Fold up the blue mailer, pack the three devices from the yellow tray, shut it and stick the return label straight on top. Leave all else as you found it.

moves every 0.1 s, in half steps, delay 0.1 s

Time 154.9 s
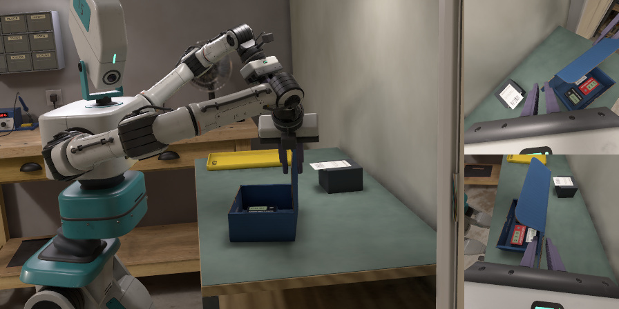C513 R529592597508580559599500486022e451554542 L536570668545583467435505424015e468535751

R495514450465500505500 L508524504513566508500e527528483
R494512456468500503500 L505524504513566508505
R496508473480498502500 L505524504513564508500
R499502491 L507524503511564509505
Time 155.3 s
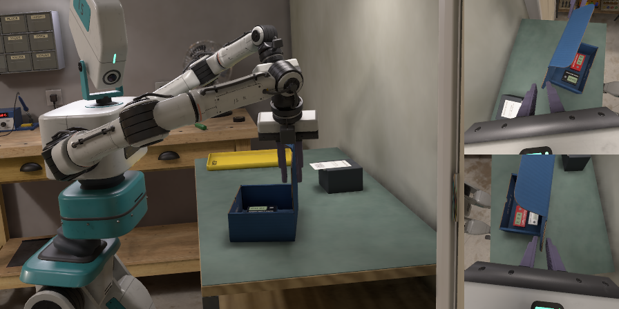C513 R527594588506592538599500486022e452548545 L538575669520589459406505466025e474542748

L508524504511566509500
L507526503512562506500
L503540491507536503500e518510456
L501556480503512501496
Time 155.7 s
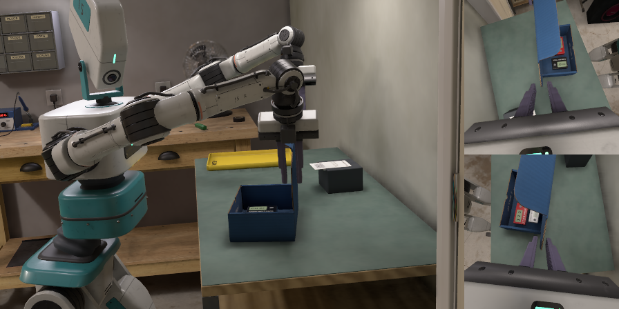C513 R528595587505593537599500486022e453548546 L539581669495592462401500512030e482546733

L497562478
R501500502500500500496 L498556477
R500500500 L501534487499498498496
L501510497
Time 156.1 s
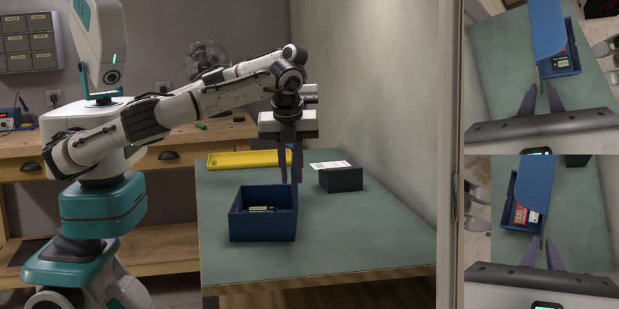C513 R528595587505593537599500486022e453548546 L538594664494593463401499514022e484551732

L500500500500500500496
R500500500500500500496
L500500500500500500496
R500500500500500500496
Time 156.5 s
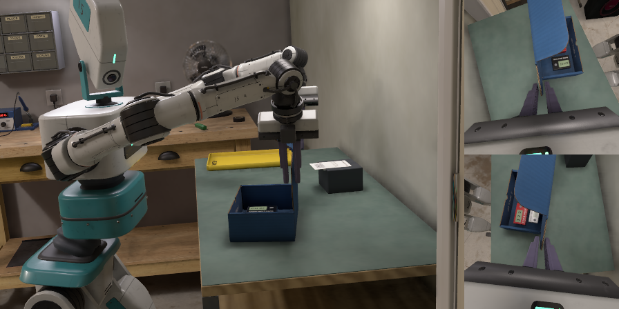C513 R527595587505593537599500486014e453548546 L538595664494593463401500514014e484552732

L500500500500500500496
R500500500500500500497
L500500500500500500497
R500500500500500500497
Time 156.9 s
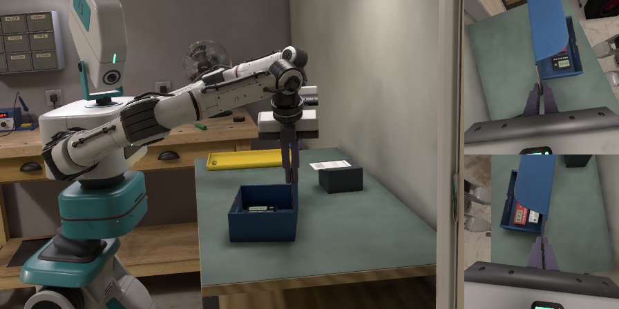C513 R527595587505593537599500486004e453548546 L538595664494593463401500514004e484552733

L500500500500500500497
hold
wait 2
R500500500500502500506
L500500500500500500506
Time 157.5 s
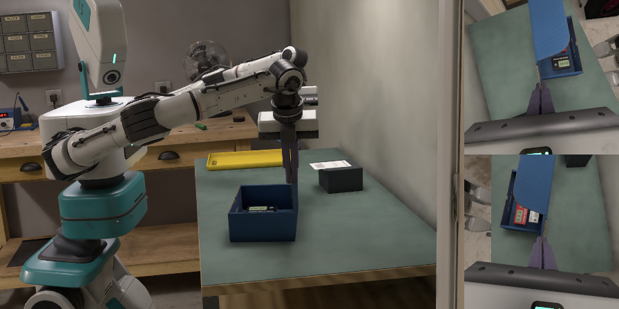C513 R527595587505593537599501486002e453548546 L538595664494593463401500514002e484552733

hold
hold
hold
hold
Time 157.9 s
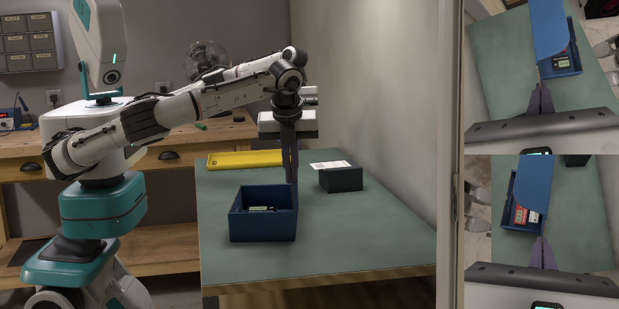C513 R527595587505593537599501485002e452548546 L538595664494593463401500514002e484552733

hold
R494500502500520500500 L492500498500478500500
R486500505499540498500 L484500499500458500500
R482500505499548498500e455484460 L480500499500452500500e477484548
R483500507500548500500e460482470 L481500496500452500500e477478538
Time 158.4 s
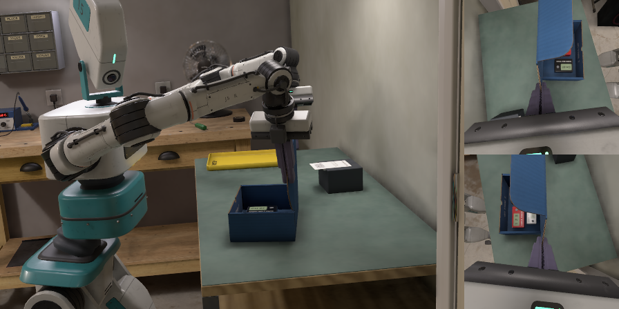C513 R525595588513593535594500466002e448547542 L536595664503593462400500493002e482551738

R484500509500548500500e466484479 L482500495500452500500
R485500510501548502500e471484486 L483500493501452502500
R486500512501548502500 L484500491501452502500
R487500514499548503500 L483500490499452503500
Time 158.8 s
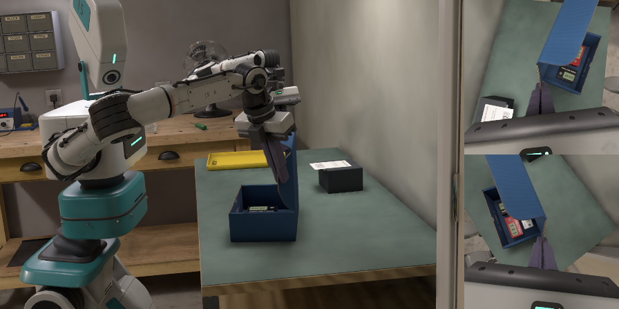C513 R522595590525593528575500434002e440543536 L532595663517592466410501457002e478547745

R489500515499548503500 L485500489499452503500
R489500515498548501500 L486500487501452502500
R490500517498548501500e494468516 L487500485501454502500e494466477
R493500517499548503500e500464524 L487500485501454502500
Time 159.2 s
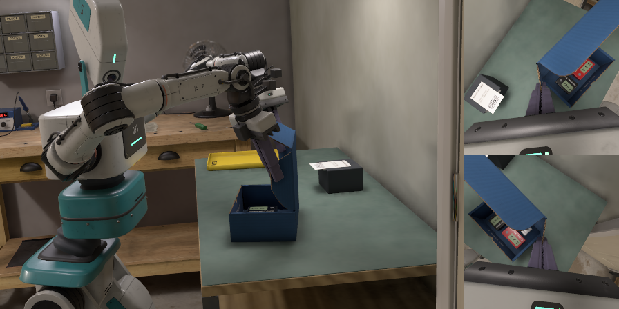C513 R519595593534593517546500411002e436539536 L529595661528592474431501427002e476542745

R494500519499548503500e506466530 L489500484499452503500
R495500518498548501500e510468532 L492500481499452503500
R496500519498546501500e513468537 L495500482501452502500
R498500518500546500500e515466543 L495500482501452502500
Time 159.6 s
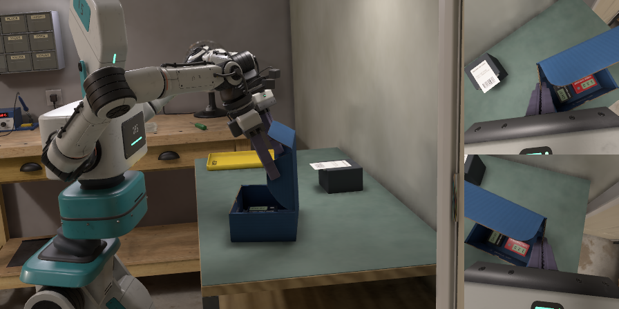C513 R518595597537593504510500401002e437532542 L527595657535593486463500407002e475535738

R501500519500548500500 L496500481500454500500
R501502519499544498500 L496500483500456500500
R494504512499526491500 L490504490499474491500
R486508505497508482500 L484508499497492482500
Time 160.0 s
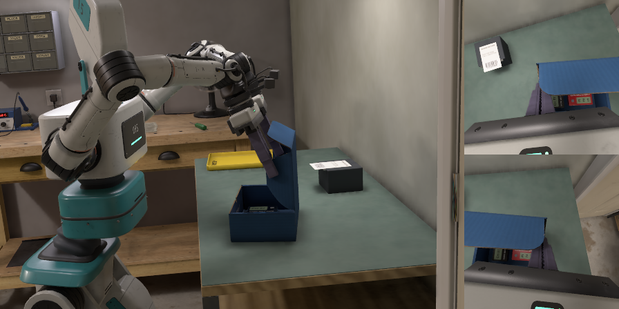C513 R518595600538592491476500403002e441525552 L526595654539592499496500400002e475530726

R482510503497500478500 L482510503497500478500
R484510501497500478500 L482510503497500478500
R485510503497500478500e479486498 L484510501497500478500
R487510502495500479500e484488501 L487510499497500478500
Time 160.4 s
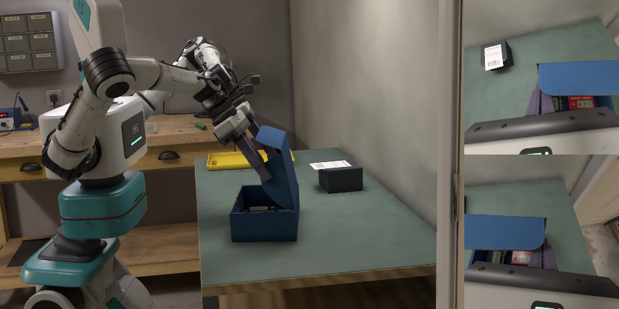C513 R514597601553584489476502403002e436523550 L522597654555584497497498400002e472527729

R496512501495500479500e499504496 L497510499497500478500
R507514500497500478500e513516491 L506512498498500477500
R513516498497500478500e518516497 L513514498498500477500
R513516498497500478500 L513514498498500477500
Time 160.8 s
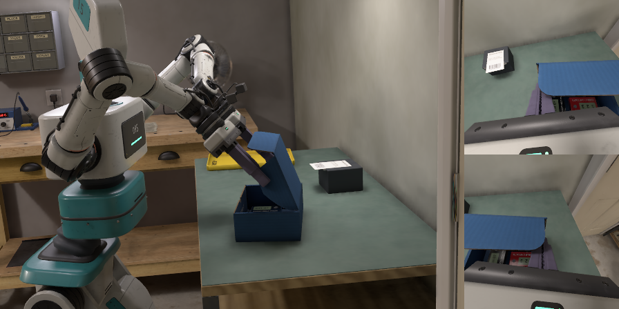C513 R514600601567573487476504403002e435523549 L522600654568573495496496400002e471525729

R514516500497500478500 L513516498498500477500e505500479
R516516499496500476500e529524504 L516516499497500475500
R516516499496500476500e537538497 L516516499497500475500
R518518497497500478500e538540498 L516516499498500477500
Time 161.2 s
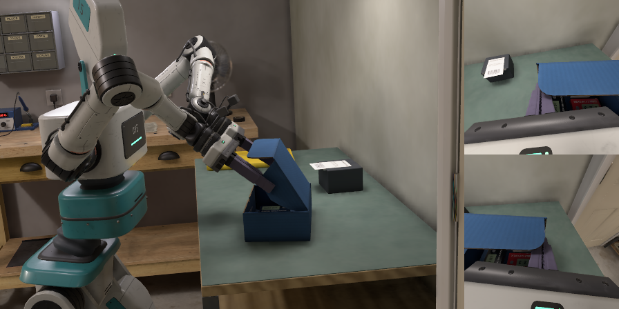C513 R517603601579559484477505403002e440527549 L525603654580559493495494400002e472526725

R518518497497500478500e537542501 L518516497498500477500
R518518497496500476500e540556499 L518518497497500475500
R520520498497500475500e540562499 L518518497497500475500
R520520498497500475500e536564499 L519520496498500477500e530544470
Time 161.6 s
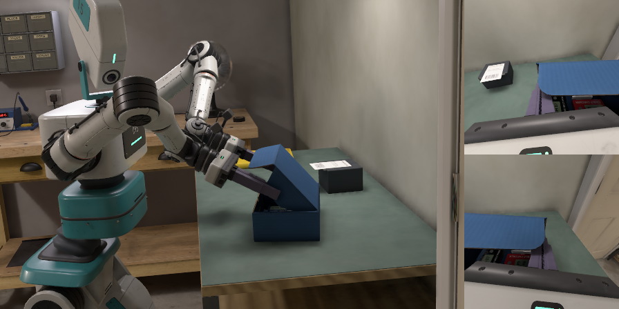C513 R521607600588544483478507403002e449537548 L529607653589544491494493400002e476530718

R523522498496500476500e533568499 L522520497498500477500e535562481
R522522500497500478500e529566500 L520520498498500477500e533564484
R514514500e514540500 L513512498498500487500e519540489
L503504498e505514497
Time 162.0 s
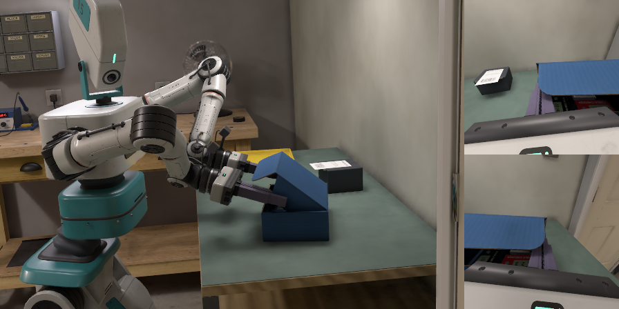C513 R525612600594527482479508403002e456552548 L533612653596528490492492401002e483542713

hold
hold
L500500500502500499512
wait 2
R500502500 L502500499500500500500
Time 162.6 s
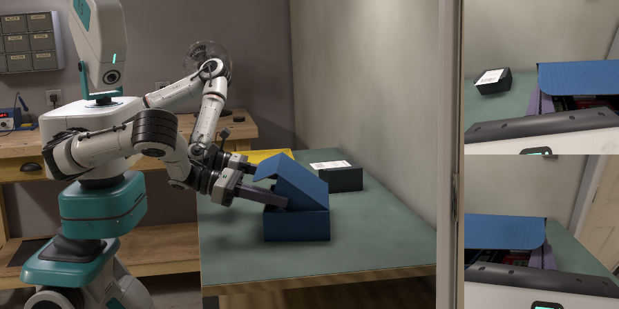C513 R525612600595527482479508403002e457554548 L533612653596527491493492401002e484544713

L497500499
R500504500500500500500 L477494502
L455488502
L446484503e495488489
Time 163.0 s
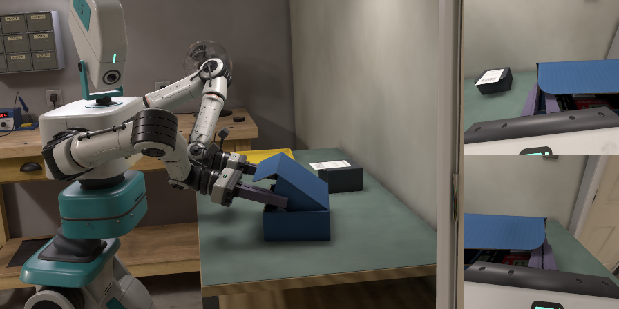C513 R525612600595527482479508403002e457554548 L531611653596527491493492401014e484543713

L451486510e494486492
L475492541e493484529
L504494573502500503500e484476572
L532480560515506521500e454442610
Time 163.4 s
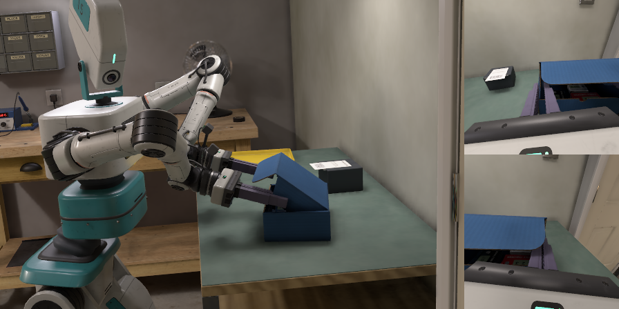C513 R525612600595527483480509402002e457554548 L521608657596527490492492401014e483541714

L547458529527514539503e424420616
L540448509532522546500e416424592
L527450501532528543507
L515452497535532539500
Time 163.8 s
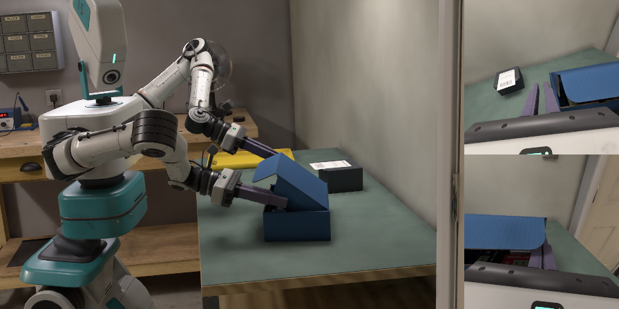C513 R525612600595527482480508402002e457554548 L530601666585551489483507402014e469526737

L507456495537534535512
L502460492536536534500
L496464488537538533506
L492468481536540531500
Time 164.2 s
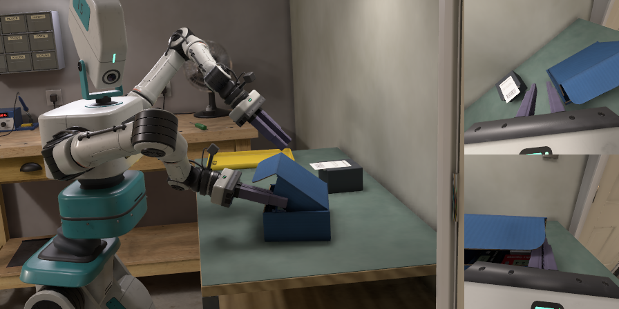C513 R525612600595527482479508402002e457554548 L532590665565575487455524414026e461519741

L488474472533542530508
L485484454529546528500
L483494436525550526510
L482500425521552524500
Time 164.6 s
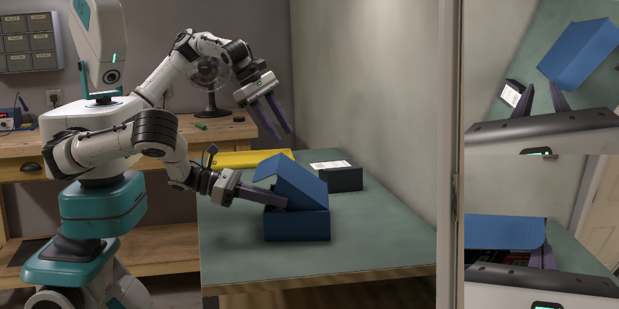C513 R525612600595527482479508403002e457554548 L529584658542590491425529440040e466521731

L482502418518552522509
L484502417518552522500e528526396
L484502417518552522509e517530384
L485502425514546520500e509534387
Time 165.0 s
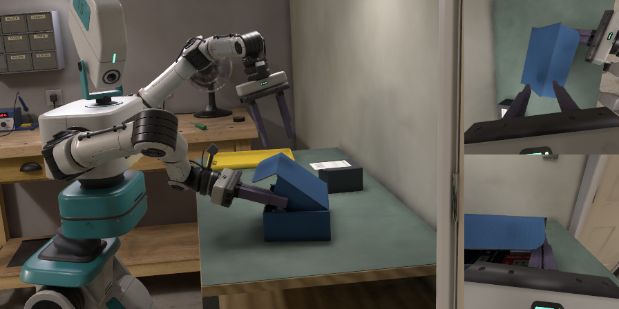C513 R525612600595527482479508403002e457554548 L525584640521598493404519479059e474526710

L488502438511538516500
L491504448509532513500
L495524465506520508500
L502546479
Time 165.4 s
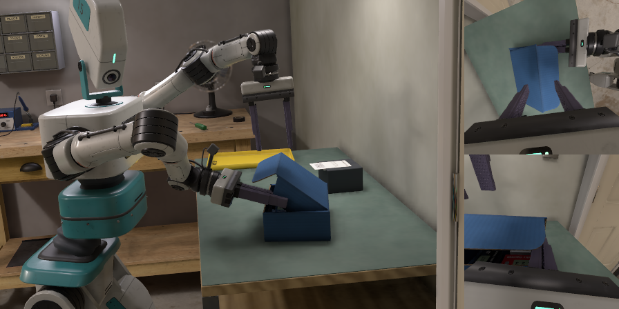C513 R525612600595527482479508403002e457554548 L521585626505600499401505512068e474535685

L505556487
L504552488
L503530493
hold
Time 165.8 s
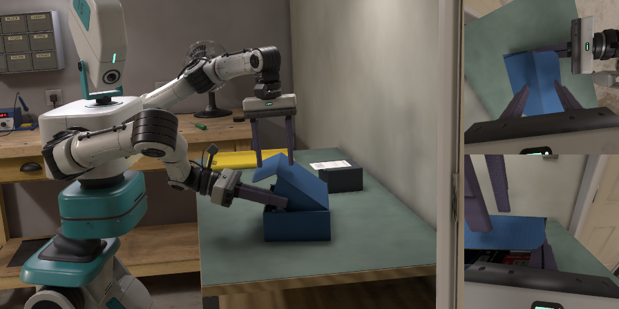C513 R525612600595527482479508402002e457554548 L521596622504600500401504515068e476540683

hold
R502502499499500503512
hold
hold
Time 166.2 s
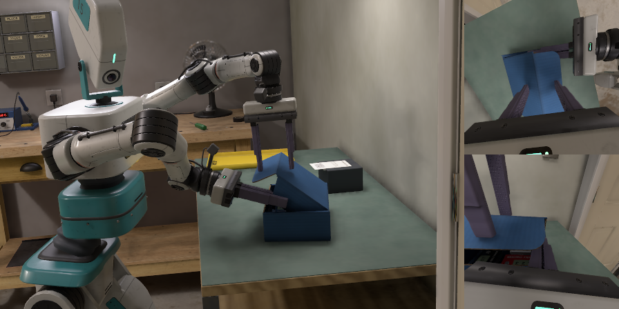C513 R525612600595527483480508402002e456554548 L521597622504600499401504514068e476541684

hold
R498498501
R477492506
R457486508499500503500
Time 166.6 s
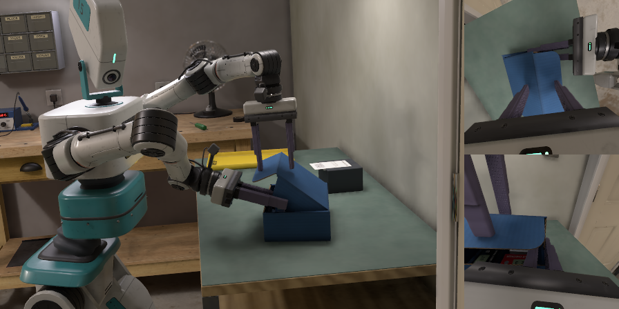C513 R525612599594528482479508402014e456554548 L521597622504600499401504514068e476541684

R448484509501500504500e497484502
R450484505502500506500e493480500
R467490484503502518500
R487498460503502529500
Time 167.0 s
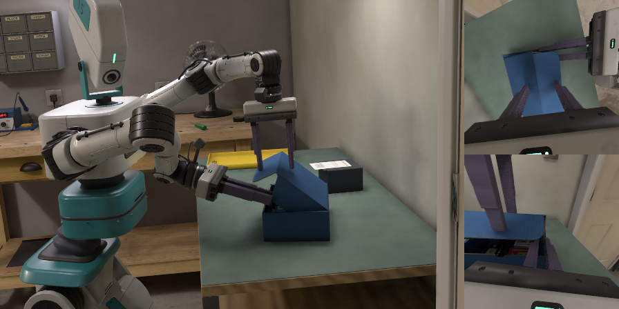C513 R515609601594531483480508402014e455551547 L521596622504600499401504514068e476541684

R494500453504500534500
R501502456506498533496
R538504464520486530500e409506432
R576502472537476525500e408524434
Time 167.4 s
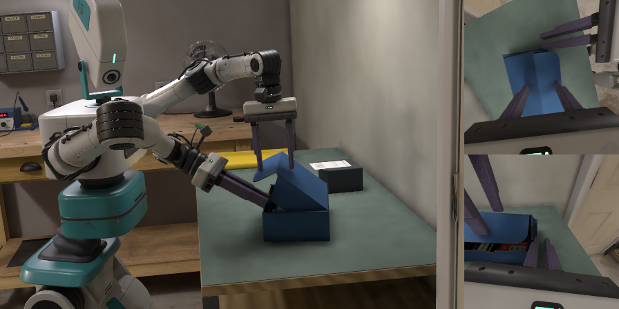C513 R513609592583553484478506403014e440547535 L521597622504600499401504514068e476541684

R586500477541474520500
R585498478540474516500e471534476
R578498480537476515497e498538487
R573500479534478513500e520542498
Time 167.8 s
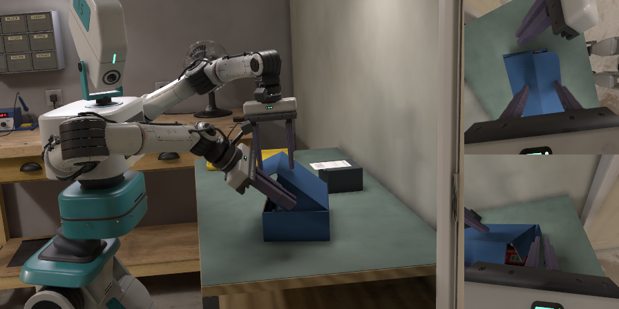C513 R530609587573566517493532406010e426552525 L521597622504600499401504514068e476541684

R571502480531480513497e535552505
R567502488531480513500e549558515
R563504496531480513500e563558527
R561504504531480513500
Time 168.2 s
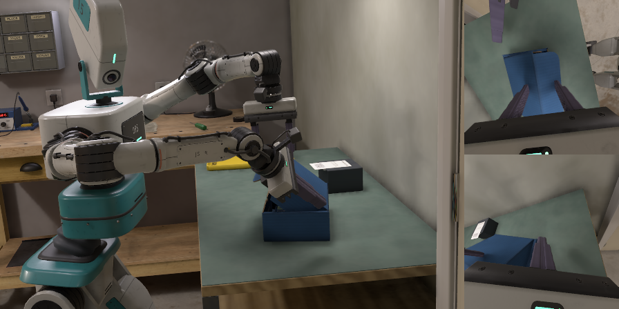C513 R545609582561565544503555416000e434563526 L521596622504600499401504514068e476541684

R551514538529482514500
R540522575528484512500 L500502500
R530528593524488510500
R524534598518492509500e550530558
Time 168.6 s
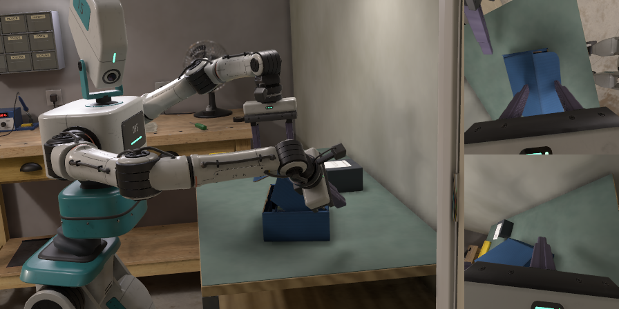C513 R557611591546558567507573432000e451574537 L521597622504600499401504514068e476540684

R520542596511496505500e540526550
R519548587506498501500e535526547
R506532554503500501500
R489512520
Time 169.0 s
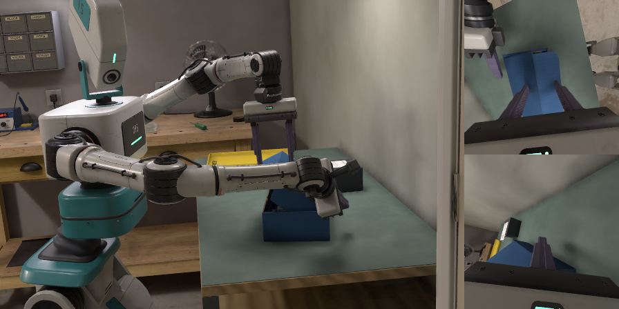C513 R562620612540552575507580440000e461580550 L521597622504600499401504514068e476541684

R487500502
hold
hold
L506514501498500487495e500480529
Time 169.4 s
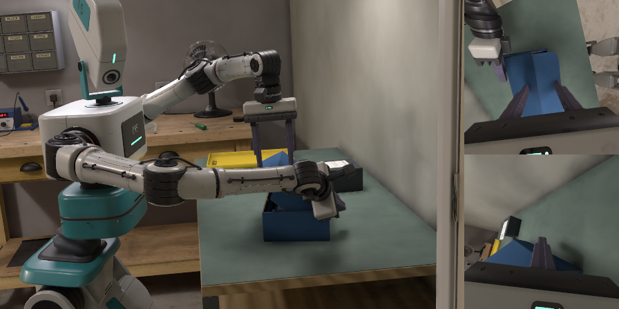C513 R560622614541552575507580440000e459581548 L521597622504600499401504514068e476541684

L507528500498500472500e500466549
R500498500 L506528501497498471492e497466546
L506522501497500471500
L504516499497500471500
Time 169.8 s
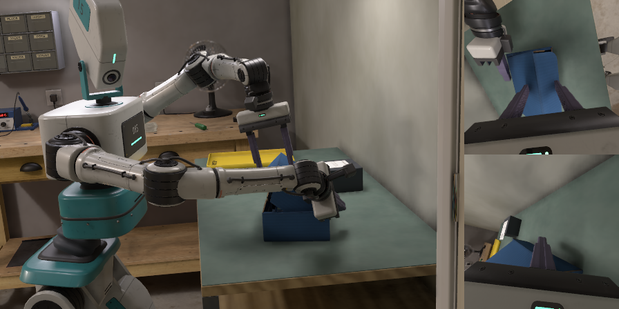C513 R560622614541552575507580440000e459581548 L522601622520598497403520514068e476535691

L504514499497500471492
L507512500497500471500
L504514499497500471492
L503516501498500472500
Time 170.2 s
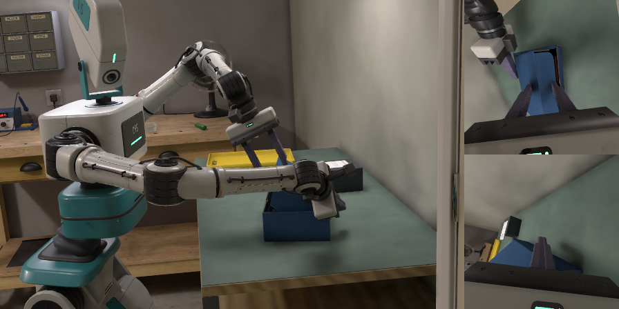C513 R560622614541552575507580440000e459581548 L523604621542591494410542513053e474529696

L496522501497500475503e478476489
L494526502497500478500
L490528502500500486515
L484526501501500502500
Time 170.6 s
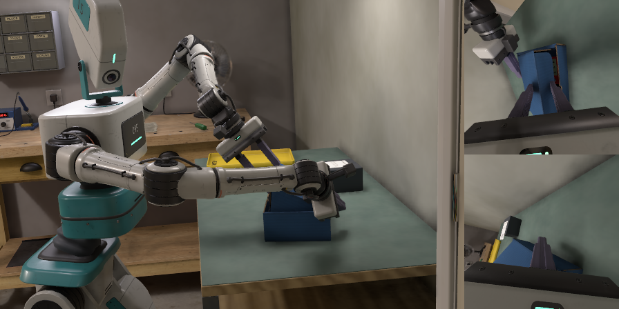C513 R560622614541552575507580440000e460581548 L522608622559580491421560511046e469524695

L480518502503500518500
L480516502503500529500
L484514501504500531500
L488512501504500534500
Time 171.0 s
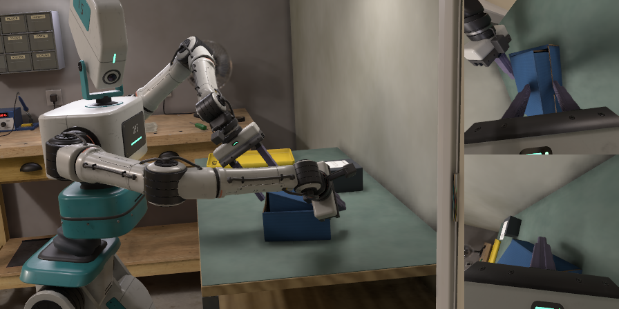C513 R560622614541552575507580440000e460581548 L519612622552585493416553512061e471526696

L490512500504500534500
L493512500504500531500
L493512500504500531500e516532489
L496512501503500532500e516536484
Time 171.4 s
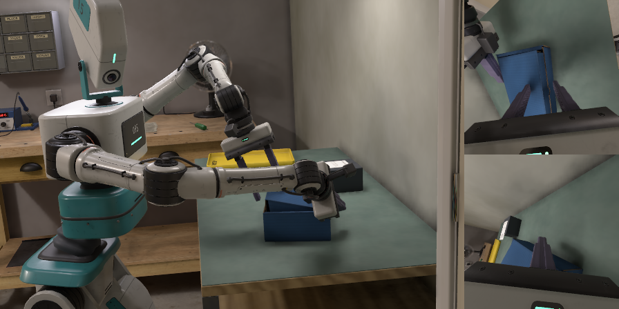C513 R560622614541552575507580440000e459581548 L517614622532595496406532513061e476533696

L496512501503500532500e516540481
L497512499503502532500
L497512499503502529500
L497516499501500519500
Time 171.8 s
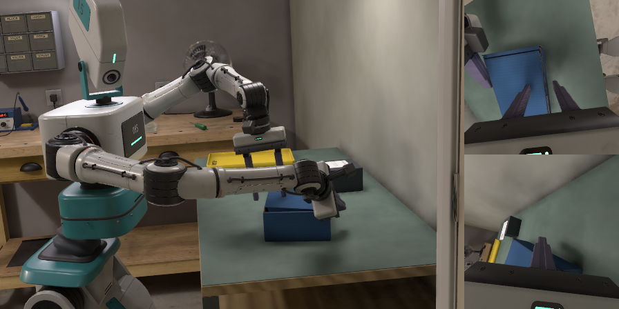C513 R560622614541552575507580440000e459581548 L516616623509600499401509514061e480541691

L497518499500500507500
hold
hold
hold
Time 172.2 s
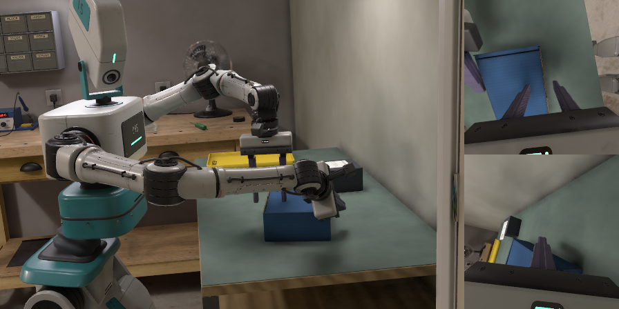C513 R560622614541552575507580440000e459581548 L516618623501600500401501514061e481545689

R502486482498500501500 L505464518501500494497
R501472463494500502500 L512428543501498484500e486442546
R496466466485500503500 L521438568500494471493e481428579
R491470477480502506500 L527476588500492461487e479434600
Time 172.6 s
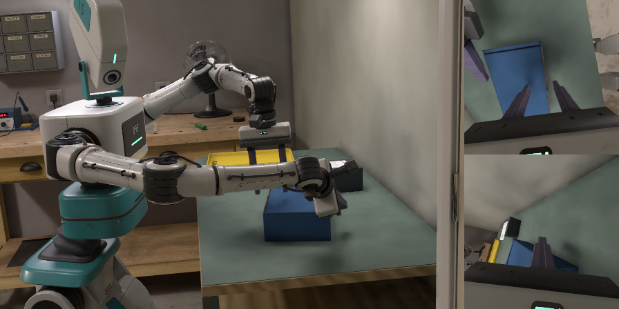C513 R560619610540554574506579439000e459578547 L518610627508600500401508513061e479539694

R492470481476502507500 L534496605500492454500e471440605
R489472481472502509500 L535500614499492450495e460446601
R487470485472504509500 L535500617501492448500e455454587
R486470487471504508500 L536500619502492447495e460468576
